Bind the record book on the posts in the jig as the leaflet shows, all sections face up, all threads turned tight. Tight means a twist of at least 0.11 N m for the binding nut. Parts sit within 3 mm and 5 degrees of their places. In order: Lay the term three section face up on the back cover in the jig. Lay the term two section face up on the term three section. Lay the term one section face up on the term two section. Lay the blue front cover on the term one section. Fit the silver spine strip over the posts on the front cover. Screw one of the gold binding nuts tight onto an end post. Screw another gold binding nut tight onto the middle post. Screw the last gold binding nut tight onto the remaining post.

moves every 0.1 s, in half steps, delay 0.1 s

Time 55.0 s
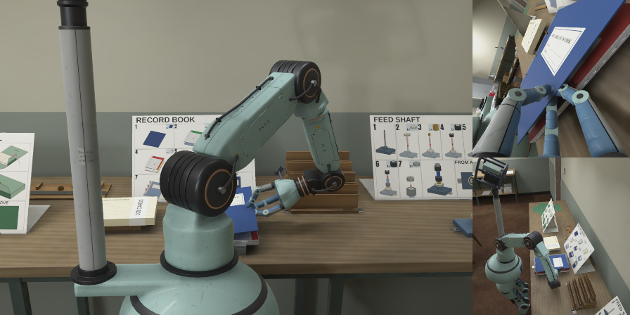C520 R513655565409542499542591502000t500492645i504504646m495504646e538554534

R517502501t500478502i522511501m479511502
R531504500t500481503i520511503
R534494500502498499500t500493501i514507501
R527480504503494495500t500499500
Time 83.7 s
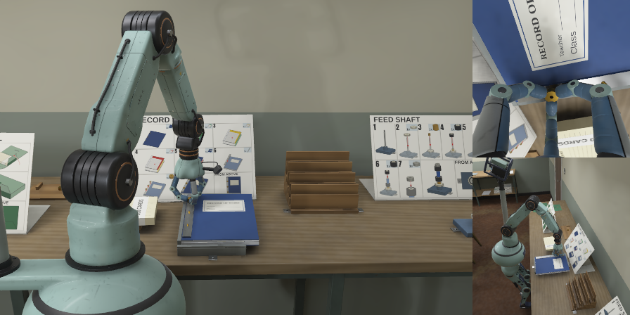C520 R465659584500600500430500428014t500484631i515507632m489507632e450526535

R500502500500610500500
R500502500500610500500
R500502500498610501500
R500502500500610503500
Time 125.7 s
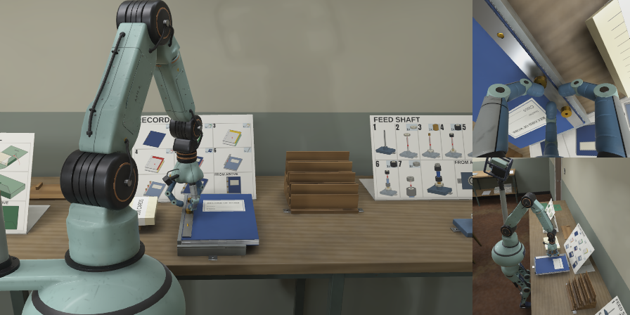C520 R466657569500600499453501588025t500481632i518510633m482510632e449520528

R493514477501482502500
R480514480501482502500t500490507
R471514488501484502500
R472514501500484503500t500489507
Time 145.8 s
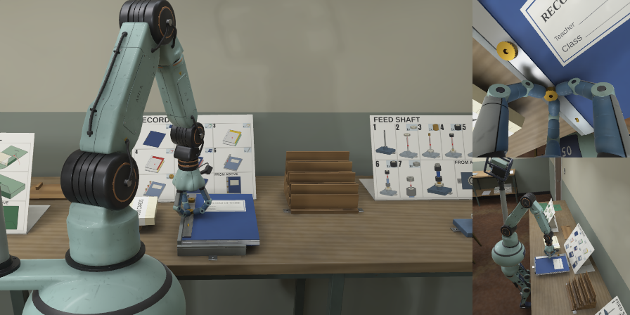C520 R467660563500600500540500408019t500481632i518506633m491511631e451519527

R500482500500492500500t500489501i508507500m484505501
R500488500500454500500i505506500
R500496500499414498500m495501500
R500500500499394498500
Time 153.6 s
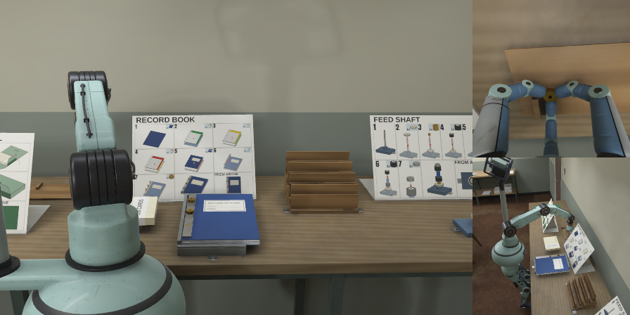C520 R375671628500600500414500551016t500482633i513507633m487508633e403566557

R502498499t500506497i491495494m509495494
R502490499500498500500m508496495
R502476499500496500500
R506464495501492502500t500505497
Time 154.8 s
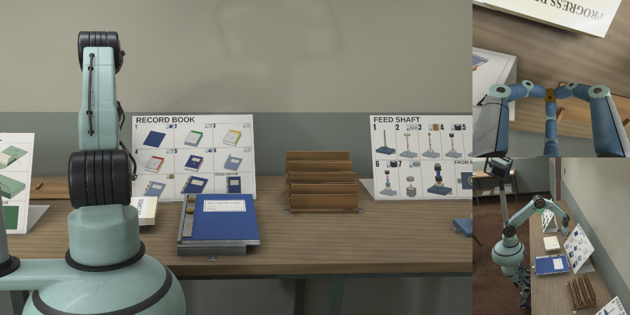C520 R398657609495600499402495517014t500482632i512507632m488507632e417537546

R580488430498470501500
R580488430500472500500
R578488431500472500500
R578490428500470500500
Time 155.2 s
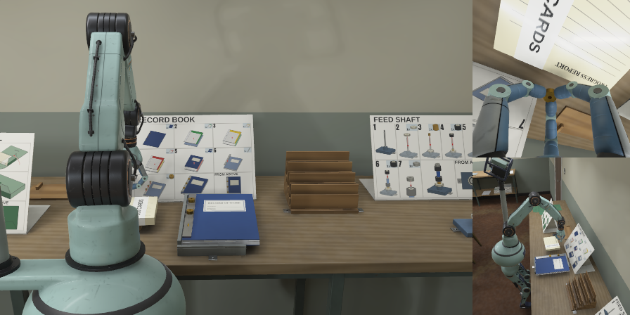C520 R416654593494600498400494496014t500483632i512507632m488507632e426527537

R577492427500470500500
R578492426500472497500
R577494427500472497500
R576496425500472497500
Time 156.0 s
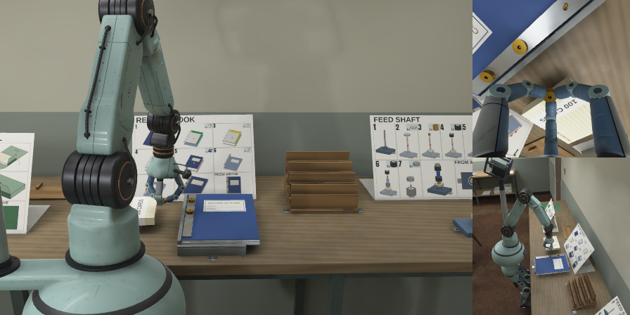C520 R449651562495600498411495455014t500483632i512507632m488507632e442514520

R568502429500472494500
R560506438503472495500
R540506458502478496500
R522506479502484496500
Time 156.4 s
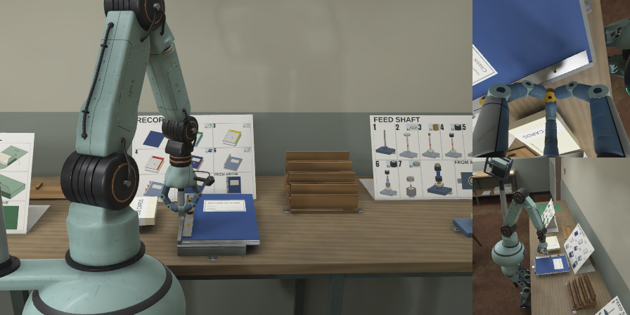C520 R464652546498600499422498437014t500483632i512507632m488507632e447511513

R508504494
R502502499
R500502500499500498500
hold
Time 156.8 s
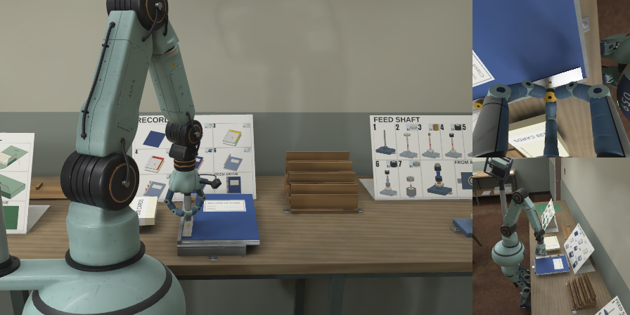C520 R467653543500600500427500432014t500483632i512507632m488507632e449511512

hold
hold
R503516500500498500500
R506532498i493495495
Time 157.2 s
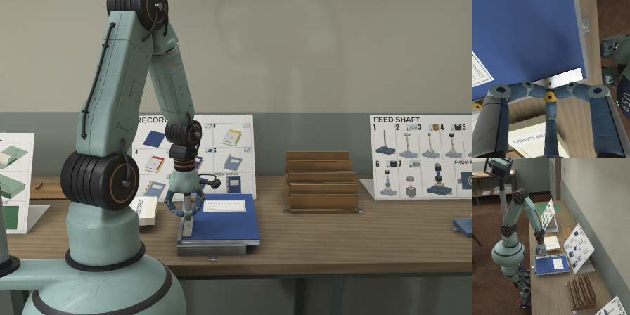C520 R467653543500600500427500432014t500483632i512507632m488507632e449511513

R506532500500498500500
R503522500
R500512500500506500500
R500506500500512500500
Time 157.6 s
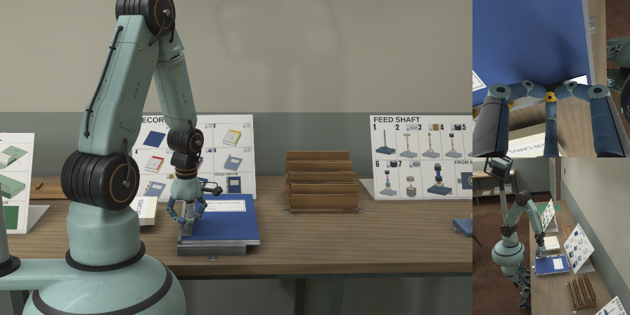C520 R468659543500600500428500431014t500483631i512507632m488507632e452514518

R500502500500516500500
R500502500500524500500
R500502500501558502500
R500502500501592502500
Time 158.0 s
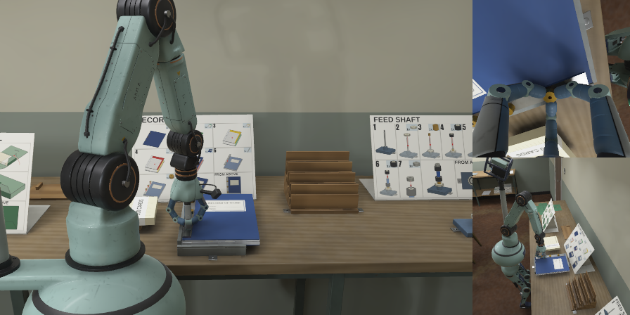C520 R468659543500600500420500440014t500483631i512507632m488507631e452515519

R501502502500606500500
R501502502500610500500
R501502502500610500500
R503502500500612500500
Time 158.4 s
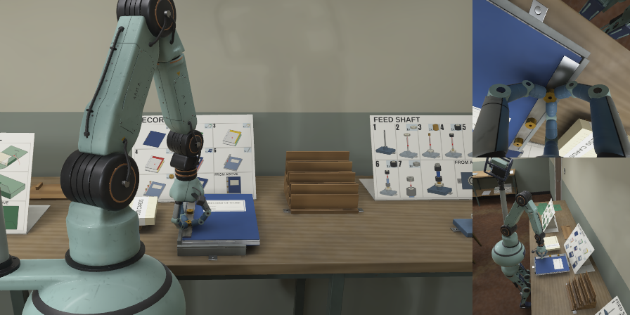C520 R468659544500600500400500509014t500483631i512507632m488507631e452515519

R503502500500612500500
R502502499501610502500
R502502499501610502500
R502502499500610503500
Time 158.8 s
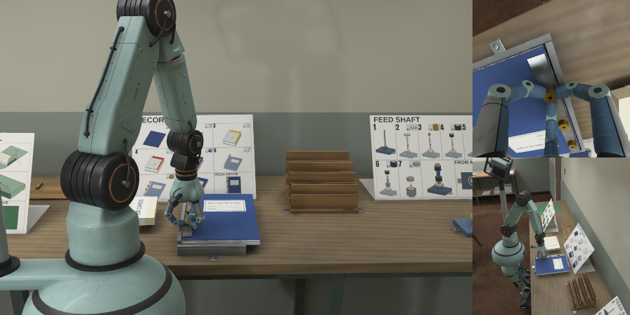C520 R468659544501600500439500579014t500483631i512507632m488507631e452515519

R502502499498610501500
R502502499500612500500
R500502497500610500500
R500502497501604502500
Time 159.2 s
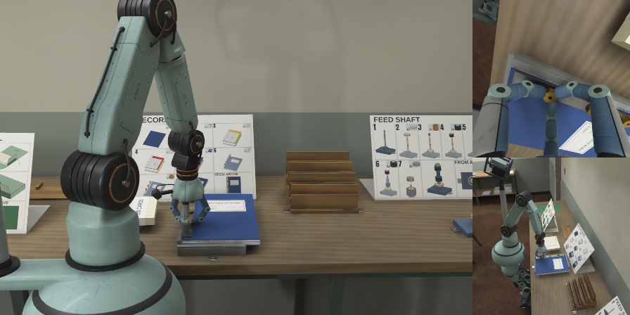C520 R468659544500600500516500599014t500483631i512507632m488507631e452515519

R500502497501566502500m506495496
R499502498500524500500
R499502498
hold
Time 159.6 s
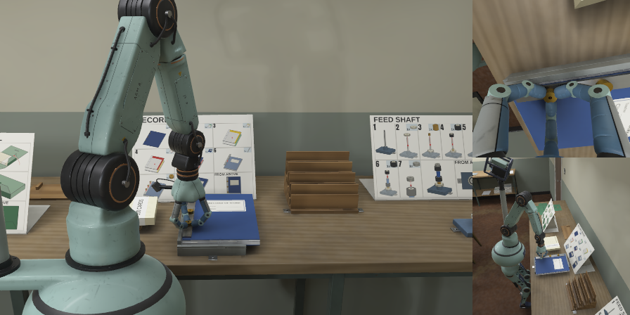C520 R469660544500600500561500579014t500483631i512507632m488507631e453515519

Rt500504498i494496496m505497497
R499500498t500501499i498499499m502499499
R499498498t500499500i501500500m499501500
R499488498t500497500i503501500m497501500
R500480500t500496500i503501500m497501500
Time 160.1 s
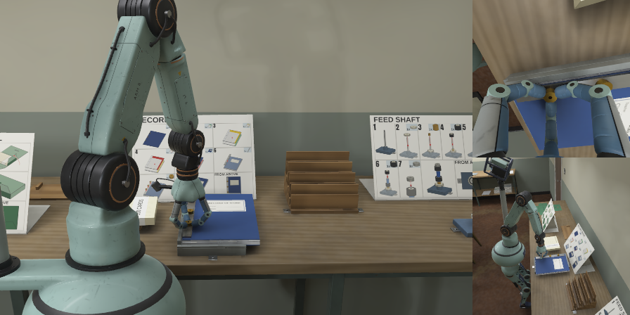C520 R469659544500600500561500579017t500482631i513508632m486508632e452515519

R506486508t500497500
R513498515t500500501i503502500m498502500
R509508511t500501501m498502501
R502510506
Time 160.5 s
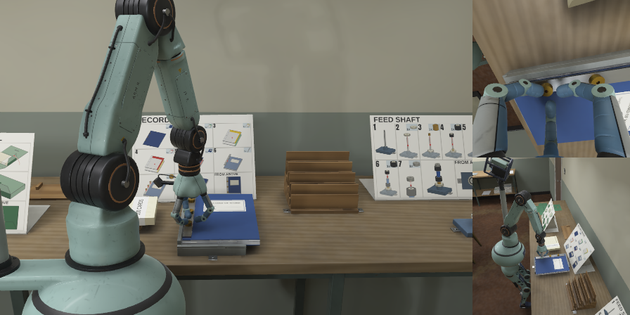C520 R470657545500600500561500579023t500479631i516509632m484509632e452514517

R493512511500494500500t500500502
R491512521500486500500
R498510525502484499500t500498504
R508510525502484499500
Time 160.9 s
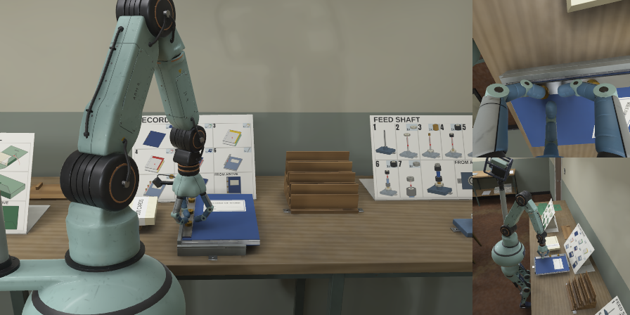C520 R469658548500600499556501583023t500481629i518510632m482510633e452515519

R516510515502484499500t500497506
R521510503502482499500t500496506
R518510493502482499500
R511510485502484499500t500494507
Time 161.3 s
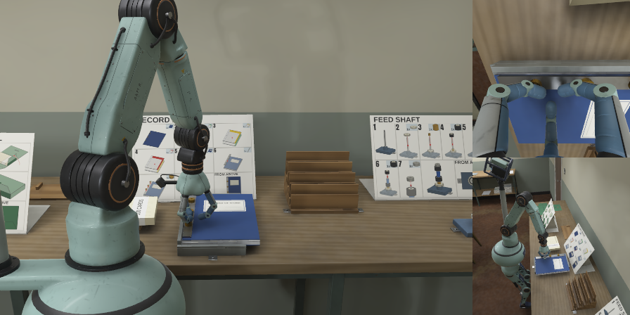C520 R472658550500600499546501589023t500483629i518510632m482510633e453516520

R499510480502484499500t500493508
R488510479503482500500t500491508
R476510487500482500500t500489509
R472510498500484500500t500487509
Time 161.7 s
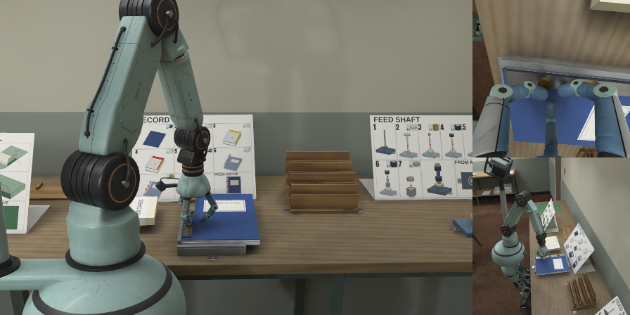C520 R471658546500600500534500594021t500485629i518510632m482510633e453515518

R473510512500484500500t500486509
R481510521502482499500t500486509
R493512522502482499500t500487509
R504512520501484502500
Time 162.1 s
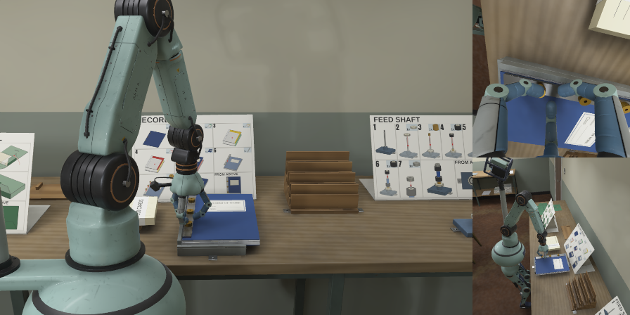C520 R467657549500600499522501598025t500478632i518510632m482510633e451515519

R514514514503484500500
R521516506503484500500t500494507
R519516494503482500500t500496507
R513516484503482500500
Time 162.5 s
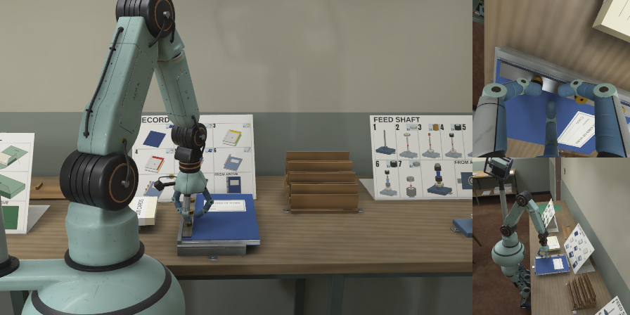C520 R470657550500600499511501599027t500476632i518510632m482510633e452515520

R499514480503484500500t500495508
R488514479503482500500
R477514485502482499500
R471514496502482499500t500488509
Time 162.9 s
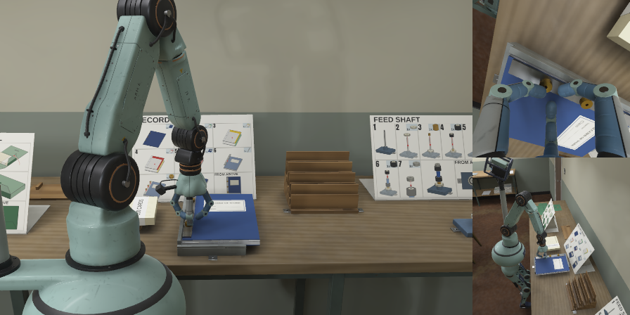C520 R470657547500600499498501600022t500483631i518510632m482510633e452515518

R472514510503484500500t500487509
R480514520501484502500t500487509
R493514522501484502500
R504516520503484500500t500490508
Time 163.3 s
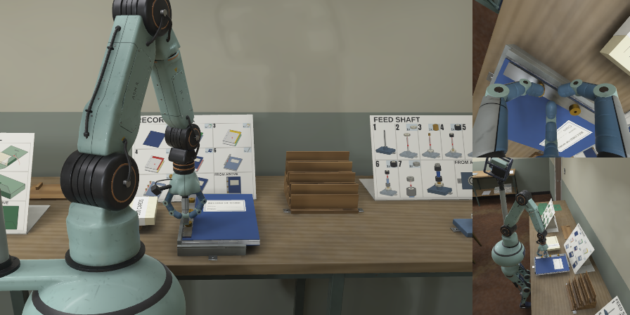C520 R466657549500600499486501599026t500477633i518510632m482510633e450514519

R514516517503482500500
R521516506503482500500t500493507
R518516493504482502500t500494507
R509516482504484502500t500493507
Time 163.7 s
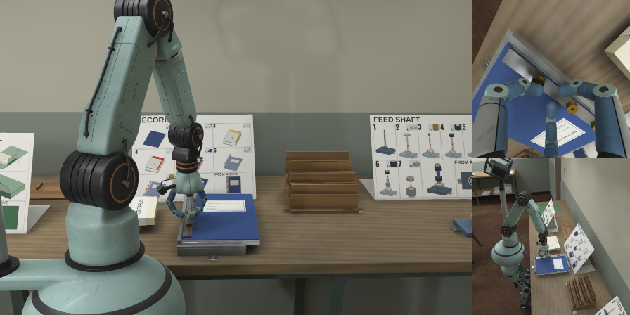C520 R468657550501600499473501596025t500478633i518510632m482510633e451515520

R498516479503484500500t500492507
R486514478501482502500
R476514484501482502500t500489508
R469514495501482502500
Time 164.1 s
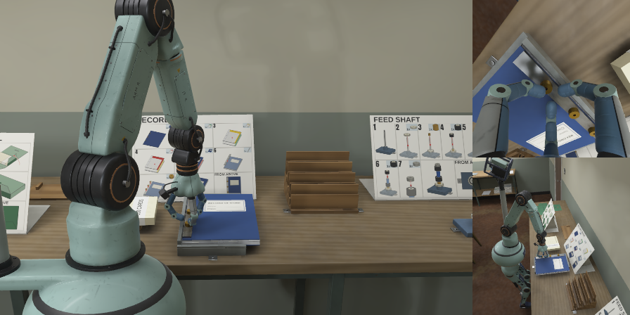C520 R468657546500600499462501592023t500481631i518510632m482510633e451514518

R474514509501484502500t500489508
R480514517501484502500t500489507
R493514519501484502500t500491507
R504516520501484502500t500494506
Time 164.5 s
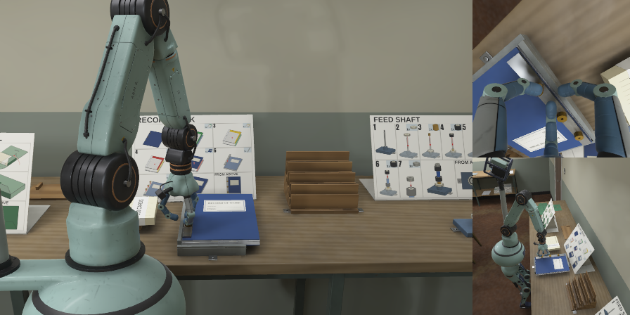C520 R464657548501600499451501587027t500475633i518510632m482510633e449514519

R516516515503482503500t500496506
R520516504503482503500t500496506
R516514491504482502500t500496506
R511514482503482500500
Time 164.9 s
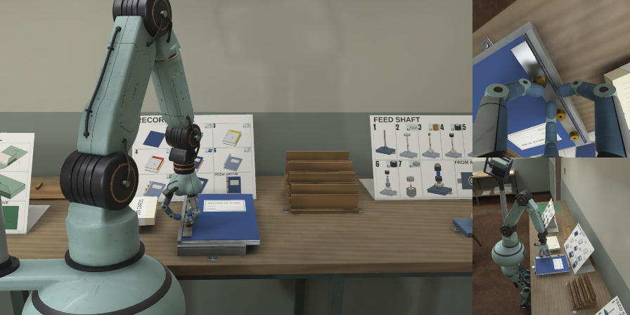C520 R466657549501600499441501580025t500479631i518510632m482510633e450515520

R499512477501482502500
R486512478501482502500
R476512484501484502500t500490508
R472512495500484503500
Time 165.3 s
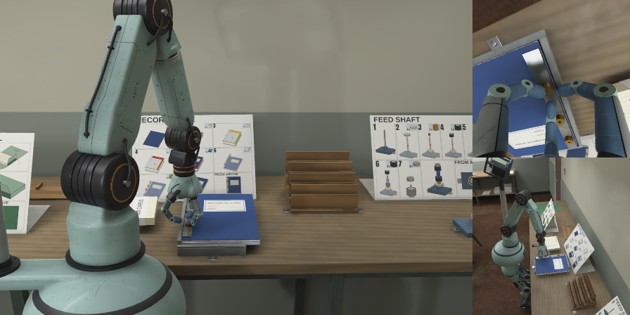C520 R466658545501600500431501572023t500482631i518510632m482510633e450514518

R475512508500484503500t500490508
R482514516501484502500t500491507
R493514519501484502500
R507514520501482502500t500495506
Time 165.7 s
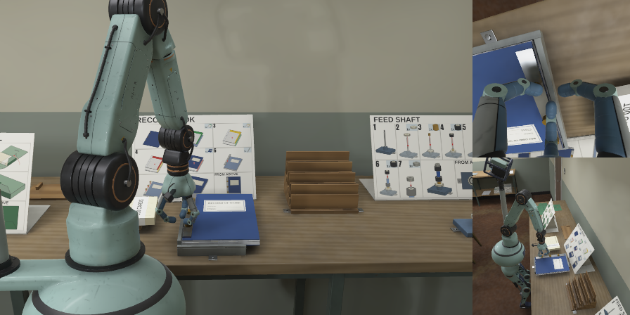C520 R462657546501600499423501563027t500476632i518510632m482510633e448514518

R516514513501482504500
R521514503501482504500t500495506
R518514490503482503500
R510512481501482502500t500493507
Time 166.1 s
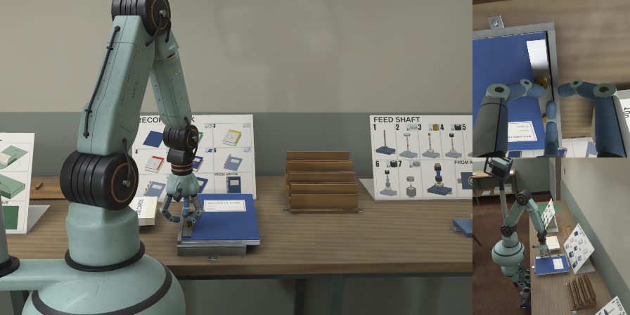C520 R465658548501600499415501553024t500481631i518510632m482510633e449514519

R498512476501484502500
R488512476501484502500t500490508
R477512483500484503500
R472512492500482503500t500490508
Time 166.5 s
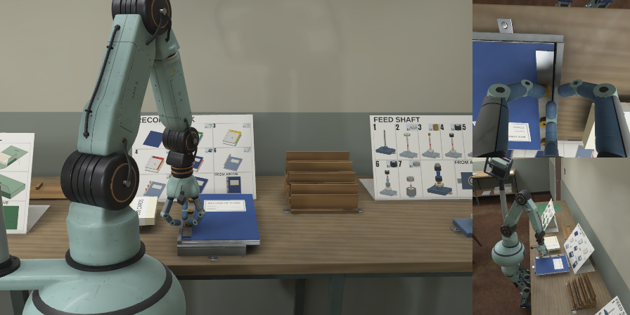C520 R465658544501600500409501542024t500481631i518510632m482510633e450513518

R475512505500482503500t500490507
R483514514500484503500t500492507
R494514521500484503500
R507514520500484503500t500495507
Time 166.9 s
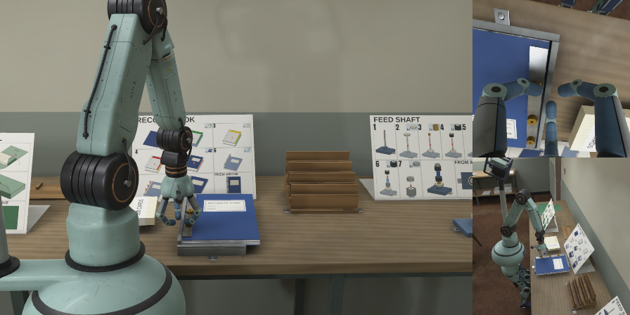C520 R461658545501600500405501531027t500476632i518510632m482510633e447513518

R516514513500482503500t500495507
R523514502500482503500t500495507
R518512490500482503500t500493507
R512512480500482503500
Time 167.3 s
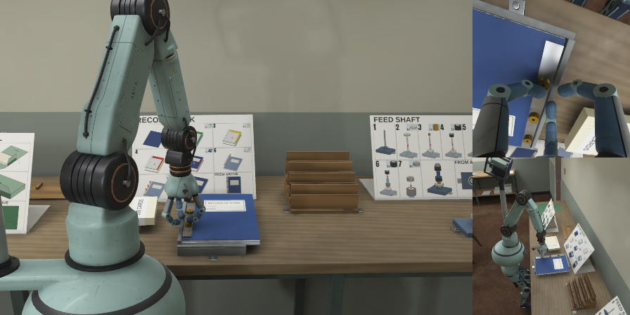C520 R465658546501600500402501519023t500482630i518510632m482510633e449514519

R498512473500484503500t500489508
R488512473500484503500
R479512481500484503500t500489508
R475512492500484503500
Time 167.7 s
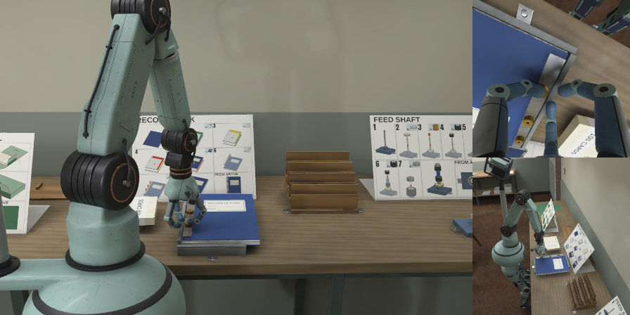C520 R464658542501600500400501506024t500480631i518510632m482510633e449513517

R480514496t500491507
hold
Rt500496506
Rt500497506
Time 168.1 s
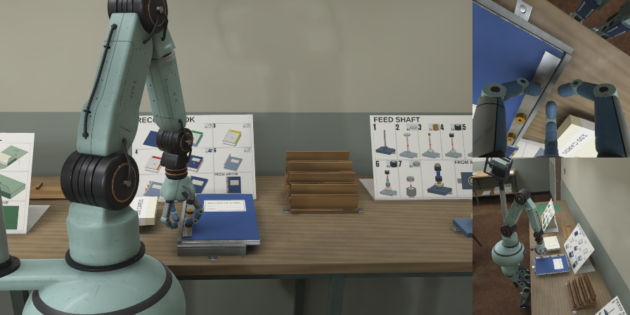C520 R462658542502600501400502501027t500475632i518510632m482510633e448513517

Rt500498506
Rt500498506
Rt500498506
R493514501498496504500t500498506
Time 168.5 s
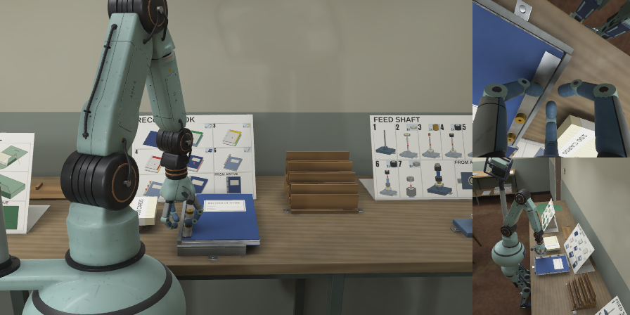C520 R462658542502600501400502501026t500477632i518510632m482510633e448513517

R488512510498490504500t500498506
R490512516498486504500t500498506
R501514520500484503500
R511514517500482503500
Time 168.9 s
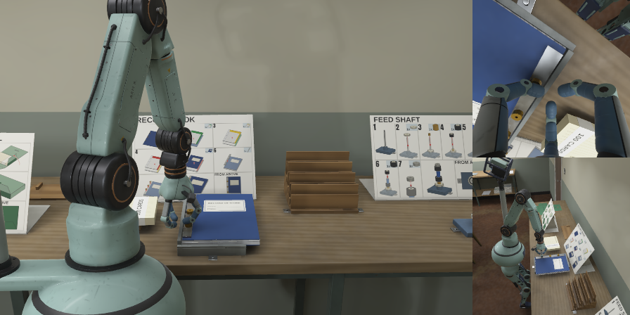C520 R461658543501600500400501493024t500481631i518510632m482510633e447513517

R521512509500482503500
R521510498500482503500t500491507
R518510484498484501500t500489508
R508510475498484501500t500487508
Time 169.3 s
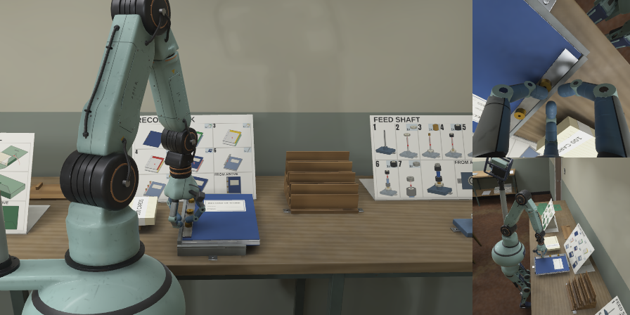C520 R465658544501600500402501480021t500485630i518510632m482510633e449514518

R495510473498482501500t500487508
R486512478498482501500t500487508
R480512486498484504500
R478510490498488504500
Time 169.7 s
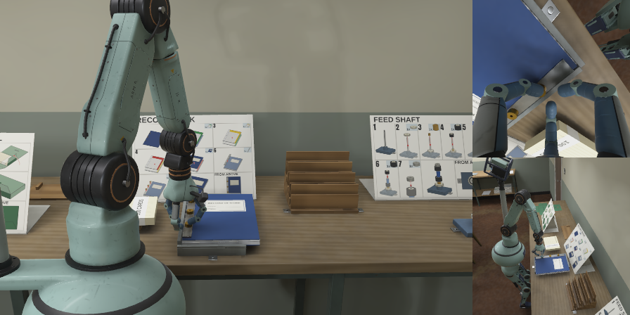C520 R464658540502600501405502468027t500477632i518510632m482510633e449513516

R484504493
R500500503497498503500t500499505
R527502519t500502503
R539508527t500503502
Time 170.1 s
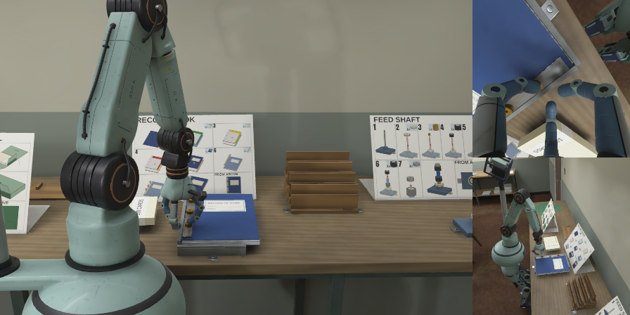C520 R463657540501600500407501464028t500474636i518510632m482510633e448512515

R526516518t500501501
R507520505t500501500
R500514500t500503497i501501501
R500510500t500503496
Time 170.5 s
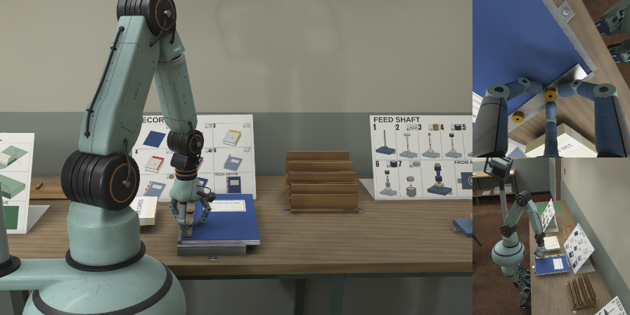C520 R468660543500600500407500464027t500476636i518510632m482510633e452515519

hold
Rm499501501
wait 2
R502502499t500505500i497498501m503498501
R502500499500502500500
R501500502500506500500t500499500i496498501m504498501
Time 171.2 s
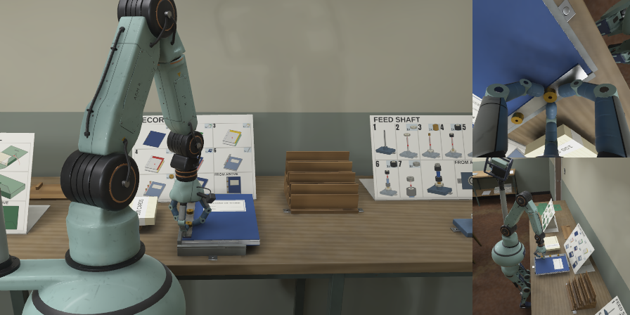C520 R468660543500600500407500464024t500479633i517510632m483510632e452515519

R500500500500514500500t500499499i496498500m504498500
R500500500500538500500i496498500m504497500
R500502500500562500500t500501499i499500499m501499499
R501502502500580500500t500506497i493496495m507496495
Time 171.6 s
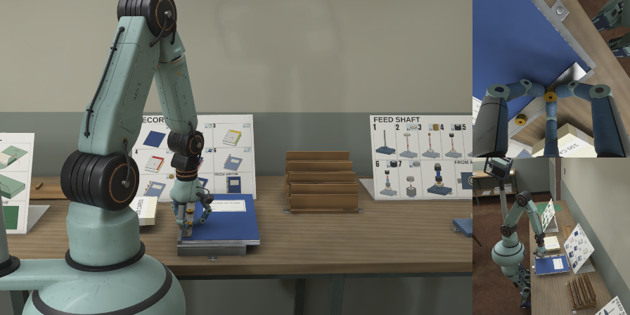C520 R468660543500600500402500478018t500480632i514508633m487508633e452515519

R501502502500584500500t500511494i488493490m512492490
R501500502500556500500t500513493i484491487m516489486
R501500502500520500500
Rt500509494i485494489m512489489
